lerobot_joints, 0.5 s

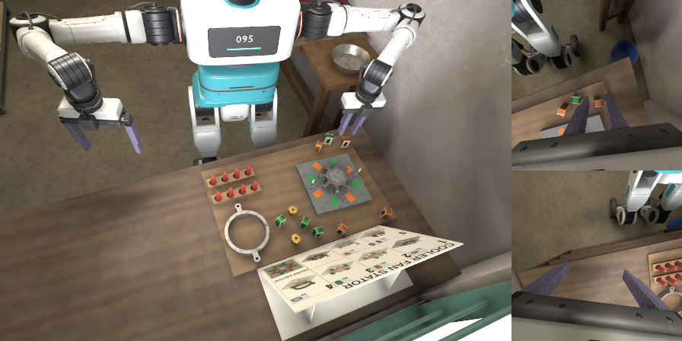R joints 116 81 -96 115 -78 105 -134, 359 -391 194, 0 0 -100, 17 98 0, 128. L joints 97 91 -97 135 -90 90 -138, 294 357 80, -1 0 -100, 3 100 0, 36. Torso joints 307. Base. Camera 898 -137 900, -50 15 -85, 17 98 8
{"right_j1.pos": 115.5, "right_j2.pos": 80.7, "right_j3.pos": -96.4, "right_j4.pos": 115.2, "right_j5.pos": -78.0, "right_j6.pos": 105.1, "right_j7.pos": -134.1, "right_grip.pos": 100, "left_j1.pos": 96.5, "left_j2.pos": 90.8, "left_j3.pos": -97.2, "left_j4.pos": 134.9, "left_j5.pos": -90.3, "left_j6.pos": 89.8, "left_j7.pos": -137.6, "left_grip.pos": 28, "t1.pos": 307.3, "forward.pos": 0.0, "left.pos": 0.0, "turn_left.pos": 0.0}

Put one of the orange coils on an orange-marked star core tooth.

{"right_j1.pos": 115.5, "right_j2.pos": 80.7, "right_j3.pos": -96.4, "right_j4.pos": 115.2, "right_j5.pos": -78.0, "right_j6.pos": 105.1, "right_j7.pos": -134.0, "right_grip.pos": 100, "left_j1.pos": 90.8, "left_j2.pos": 90.1, "left_j3.pos": -101.1, "left_j4.pos": 133.6, "left_j5.pos": -96.9, "left_j6.pos": 82.8, "left_j7.pos": -139.2, "left_grip.pos": 28, "t1.pos": 307.3, "forward.pos": 0.0, "left.pos": 0.0, "turn_left.pos": 0.0}
